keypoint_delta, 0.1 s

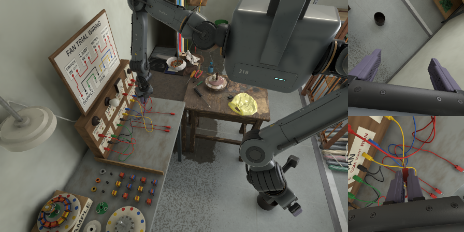R -224 851 860, -19 97 15, 86 9 49, 12. L 322 653 205, 52 85 2, 39 -22 -89, 94. Camera 1040, -3 76 65, 100 4 0

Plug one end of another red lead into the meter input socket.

R492491499471487499443487496 L500500500500500500500500500
